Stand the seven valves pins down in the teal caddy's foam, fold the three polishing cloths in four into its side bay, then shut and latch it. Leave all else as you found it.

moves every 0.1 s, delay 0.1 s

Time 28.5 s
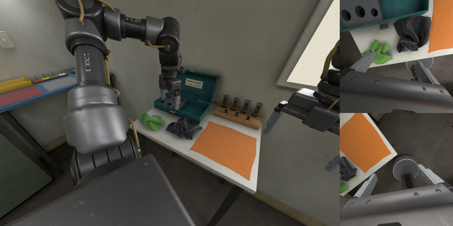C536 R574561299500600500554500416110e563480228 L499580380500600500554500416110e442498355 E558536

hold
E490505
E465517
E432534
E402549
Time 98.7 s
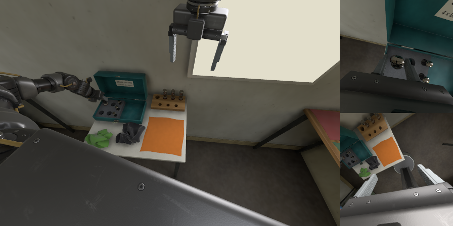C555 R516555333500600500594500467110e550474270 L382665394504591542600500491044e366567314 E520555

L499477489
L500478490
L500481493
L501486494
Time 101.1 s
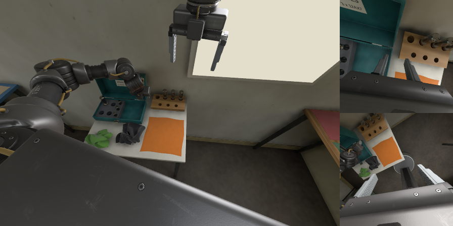C555 R516555333500600500594500467110e550474270 L461652390504591542600500491044e402573342 E520555

L545509510
L541510511
L536510511
L531509512
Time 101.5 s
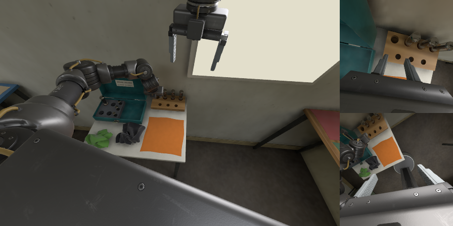C555 R516555333500600500594500467110e550474270 L479656394504591542600500491044e419577347 E520555

L523508512
L515508513
L507508513
L503508514
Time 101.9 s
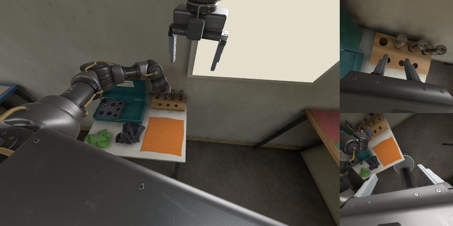C555 R516555333500600500594500467110e550474270 L488659399504591542600500491044e430579348 E520555

L502508515
L501509516
L501509517
L502509516
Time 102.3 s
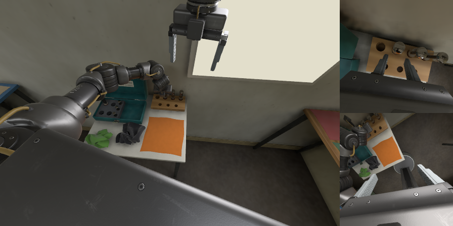C555 R516555333500600500594500467110e550474270 L489663405504591542600500491044e434581348 E520555

L502508515
L501507513e514499501
L501505511
L501503509
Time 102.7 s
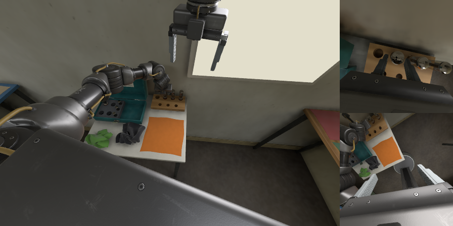C555 R516555333500600500594500467110e550474270 L490666411504591542600500491044e440581348 E520555

L501502505
hold
hold
hold
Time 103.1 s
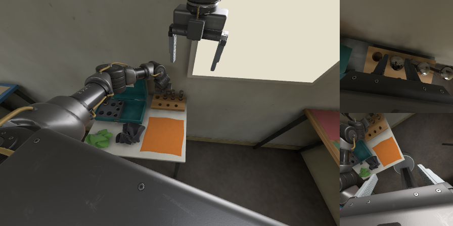C555 R516555333500600500594500467110e550474270 L490668413504591542600500491044e442581348 E520555

L500499500500500500497
hold
hold
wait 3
L500500500500500500497
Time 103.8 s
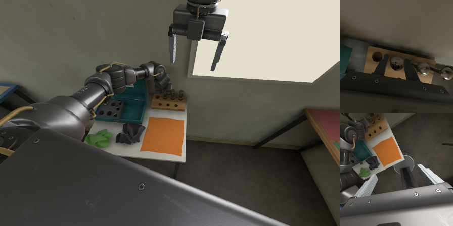C555 R516555333500600500594500467110e550474270 L490667413504591542600500491041e442581348 E520555

hold
L500500499500500500497
L500500499
L500500500500500500497
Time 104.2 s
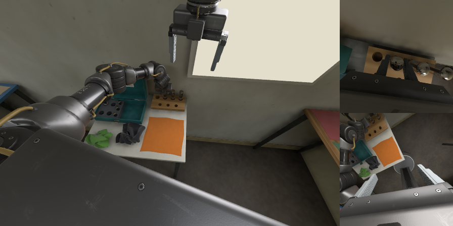C555 R516555333500600500594500467110e550474270 L490667413504591542600500491035e442581348 E520555

hold
L500500500500500500497
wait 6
L500497500
L500493500
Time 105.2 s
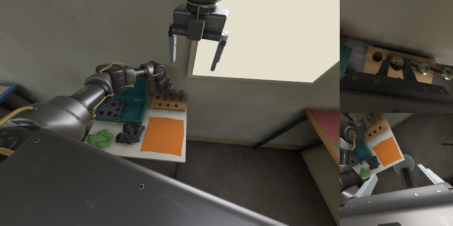C555 R516555333500600500594500467110e550474270 L490667413504591542600500491031e442581348 E520555

L500489500
L500488499
L500487499
L500487500
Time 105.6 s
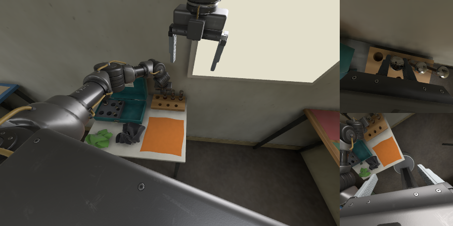C555 R516555333500600500594500467110e550474270 L490664413504591542600500491031e441580349 E520555

L501487500
L501487499
L499487495
L498487490
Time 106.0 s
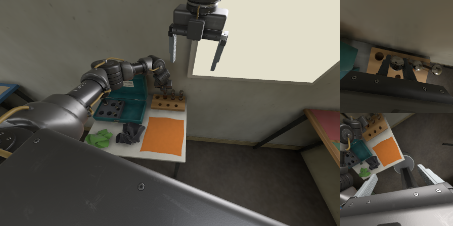C555 R516555333500600500594500467110e550474270 L490659413504591542600500491031e439577349 E520555

L496487483
L496486476
L494486471
L494488469e482495500
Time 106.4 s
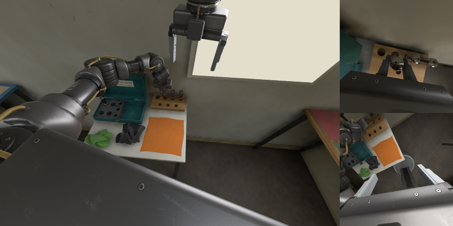C555 R516555333500600500594500467110e550474270 L489654407504591542600500491031e434576350 E520555

L493490472
L492492475
L488494479
L482496482
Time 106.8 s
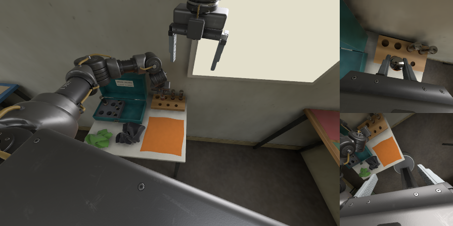C555 R516555333500600500594500467110e550474270 L487649396504591542600499491031e426574349 E520555

L474496485
L466496487
L458497488
L453497489
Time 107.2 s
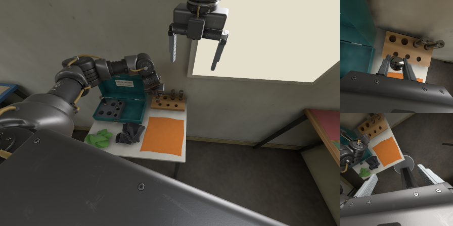C555 R516555333500600500594500467110e550474270 L477648390504591542600500491031e416574347 E520555

L450498492
L450498494e455491481
L451499497
L453498499
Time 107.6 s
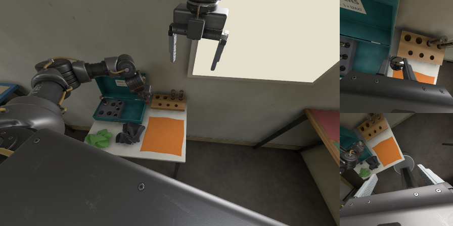C555 R516555333500600500594500467110e550474270 L458647386504591542600500491031e398572340 E520555

L455500502
L455499504
L453500505
L451500506
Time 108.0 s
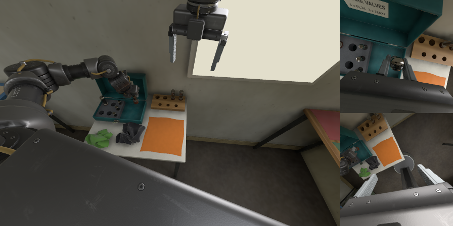C555 R516555333500600500594500467110e550474270 L440647387504591542600500491031e384569332 E520555

L450500507
L450500507
L452499507
L455500507
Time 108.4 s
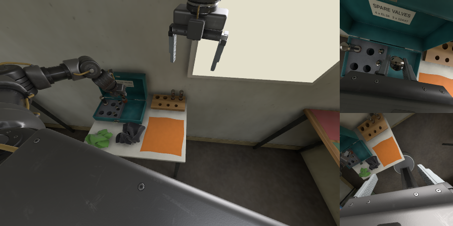C555 R516555333500600500594500467110e550474270 L421647389504591542600500491031e373566322 E520555

L460500507
L465500506e490493489
L472500504e493492493
L480501503
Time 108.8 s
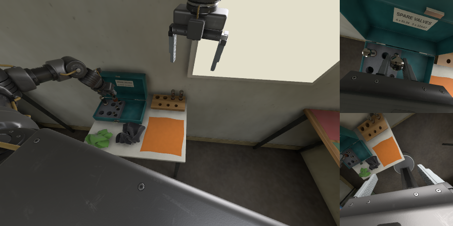C555 R516555333500600500594500467110e550474270 L404647392504591542600500491031e367563316 E520555

L487503503
L492506503
L495511502
L496515501
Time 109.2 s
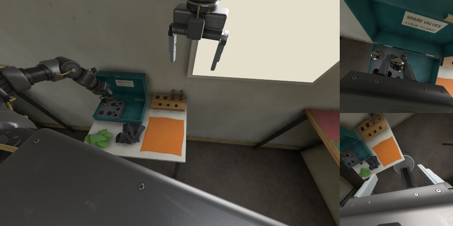C555 R516555333500600500594500467110e550474270 L398648393504591542600500491031e365562315 E520555

L497517501
L497517501
L498515501
L498511501
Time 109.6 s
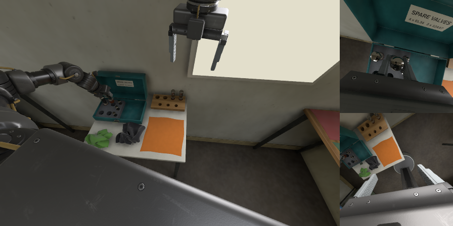C555 R516555333500600500594500467110e550474270 L396655394504591542600500491031e367565316 E520555

L499507500
hold
hold
hold
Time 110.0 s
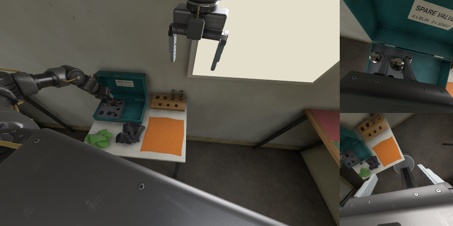C555 R516555333500600500594500467110e550474270 L396658394504591542600500491031e367566316 E520555

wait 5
L500502500
L500504500
L501507499
L500508499
L500509500
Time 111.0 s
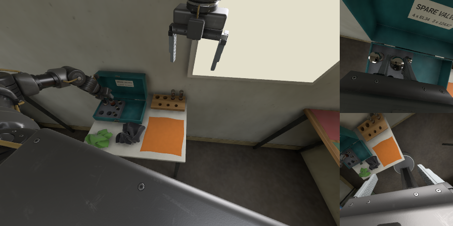C555 R516555333500600500594500467110e550474270 L396659394504591542600500491031e368567316 E520555

L500509500
L500509500
L500509500
L500508500
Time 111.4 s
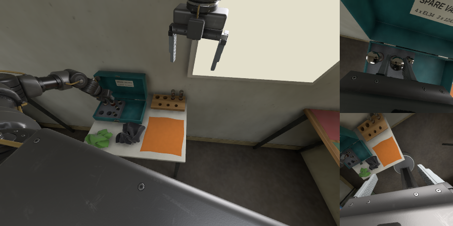C555 R516555333500600500594500467110e550474270 L396663394504591542600500491031e368569317 E520555

L500508499
L500506499
L501505500
hold
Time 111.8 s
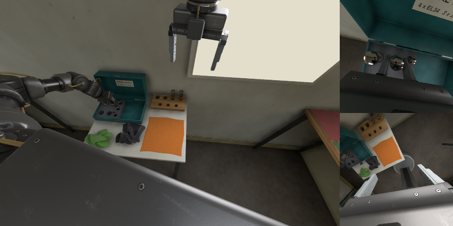C555 R516555333500600500594500467110e550474270 L396667394504591542600500491031e369570317 E520555

hold
hold
L500501500500500500509
hold
hold
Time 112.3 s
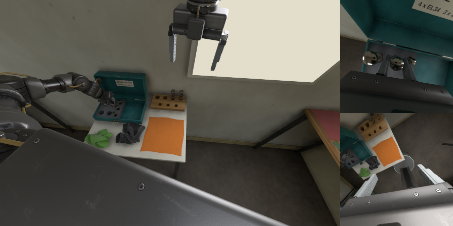C555 R516555333500600500594500467110e550474270 L396667394504591542600500491031e369571318 E520555

hold
L500499499
hold
hold
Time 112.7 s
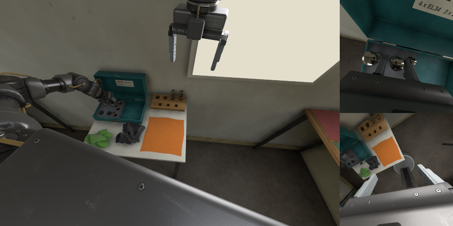C555 R516555333500600500594500467110e550474270 L396667394504591542600500491040e370571318 E520555

hold
L500494498
L500487495
L500479493
L500476491
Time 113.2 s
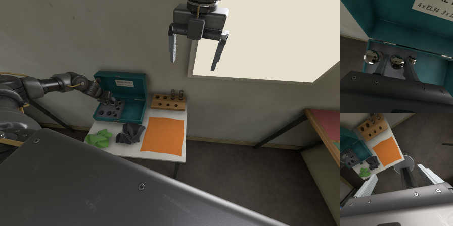C555 R516555333500600500594500467110e550474270 L396665393504591542600500491040e368569316 E520555

L499475491
L499478491
L499482494
L502486495500500500505
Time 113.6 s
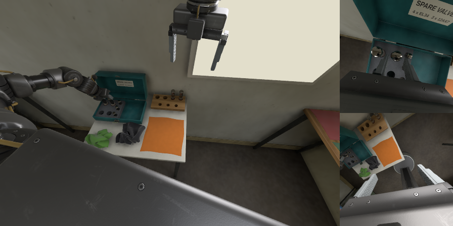C555 R516555333500600500594500467110e550474270 L396656390504591542600500491040e364565313 E520555

L516491496
L531495497
L540497498
L541497498
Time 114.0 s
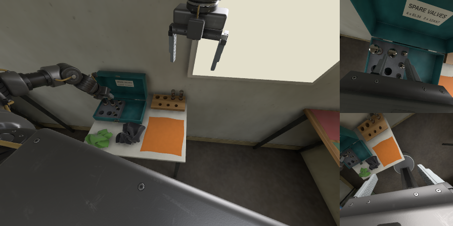C555 R516555333500600500594500467110e550474270 L401652388504591542600500491045e365564313 E520555

L541497498e515503518
L540497497
L539498497
L538498497
